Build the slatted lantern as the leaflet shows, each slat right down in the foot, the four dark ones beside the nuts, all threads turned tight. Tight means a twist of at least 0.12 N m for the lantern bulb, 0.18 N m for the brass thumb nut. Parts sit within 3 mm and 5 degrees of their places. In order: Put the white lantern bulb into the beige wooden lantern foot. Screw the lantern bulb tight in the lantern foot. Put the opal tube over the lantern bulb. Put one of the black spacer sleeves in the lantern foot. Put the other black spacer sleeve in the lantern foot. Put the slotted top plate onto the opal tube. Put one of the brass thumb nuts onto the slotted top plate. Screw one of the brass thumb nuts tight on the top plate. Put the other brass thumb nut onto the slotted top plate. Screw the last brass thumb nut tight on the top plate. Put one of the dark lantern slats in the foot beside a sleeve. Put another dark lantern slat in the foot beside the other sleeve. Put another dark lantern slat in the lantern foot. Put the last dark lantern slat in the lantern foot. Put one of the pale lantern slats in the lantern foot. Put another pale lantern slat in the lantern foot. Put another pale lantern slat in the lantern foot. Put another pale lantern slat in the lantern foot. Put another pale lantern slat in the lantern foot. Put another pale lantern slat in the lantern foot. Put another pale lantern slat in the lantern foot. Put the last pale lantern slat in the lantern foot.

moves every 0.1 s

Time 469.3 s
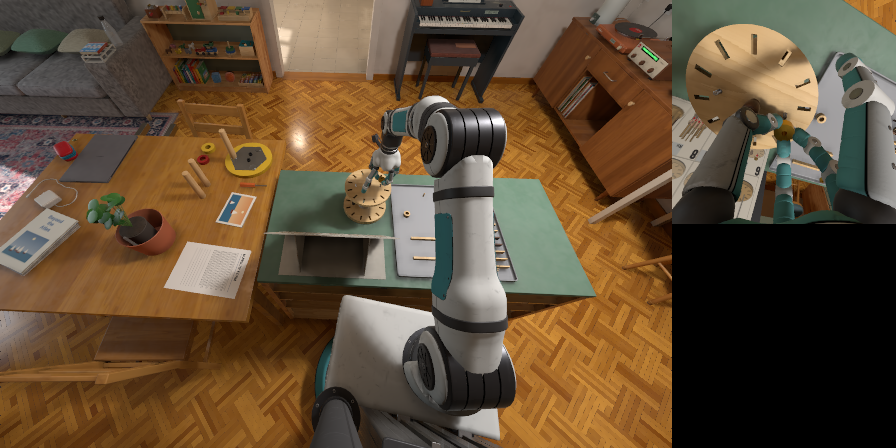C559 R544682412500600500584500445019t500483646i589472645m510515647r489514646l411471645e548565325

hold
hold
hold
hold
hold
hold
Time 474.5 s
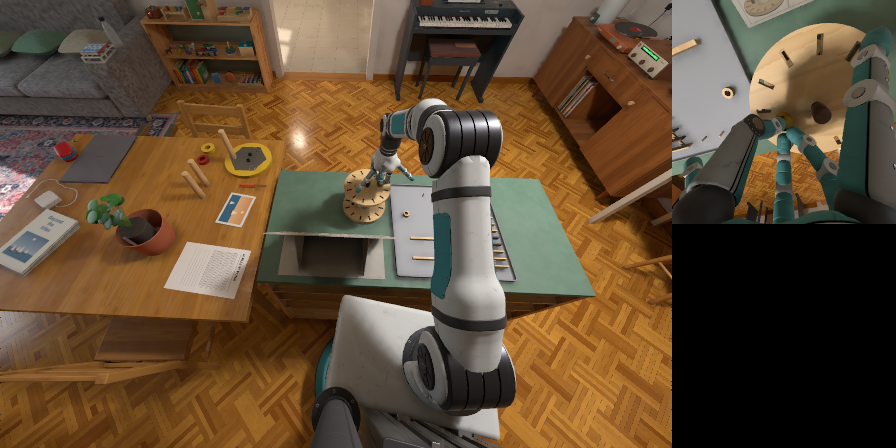C559 R543685412500600500465500594007t500490647i609465633m507509647r492510647l387464629e547566326

R500499498500447500500t500501500i504498496m499499500r501499500l500499500
R501499499500447500500t500501499m499499499r502499499
R501499499500447500500t500503498i502499498m497497498r503496498l502500501
R501499499500448500500t500499501i503499497m499500500r502498500l500500499
R500499498500448500500i504499496l498500498
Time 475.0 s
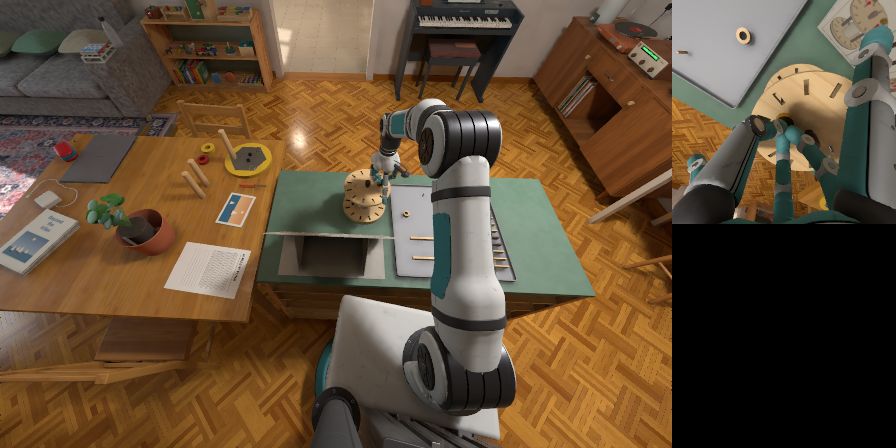C559 R543685412500600499402500522003t500492646i609464633m506507646r493508646l391464633e547566326

R500499498500447501500i504499496l498500498
R501499499500447501500
R501499499501447500500m499501500
R501499499501447500500l498499498
R501498499500447500500
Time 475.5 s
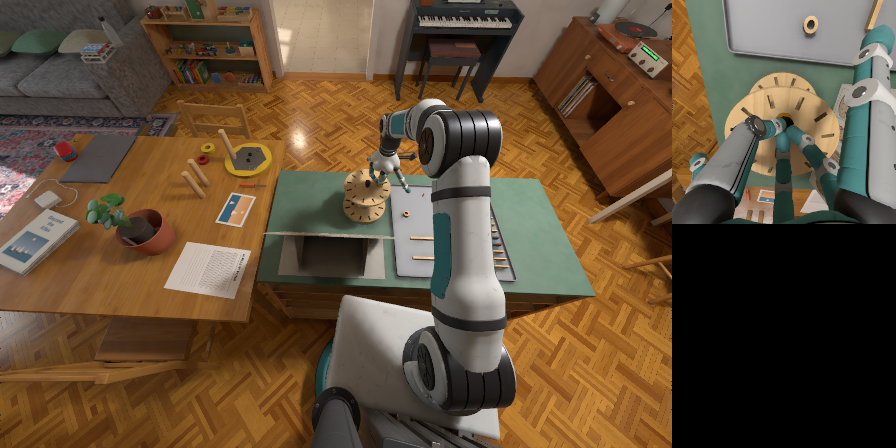C559 R543685412500600500429500430005t500490647i609465633m507508647r493508647l392465634e547566326

R501499499500447500500
R501500498500449500500
R501503498500465500500l496499496
R500507498500487501500
R500506499500515501500l497499498
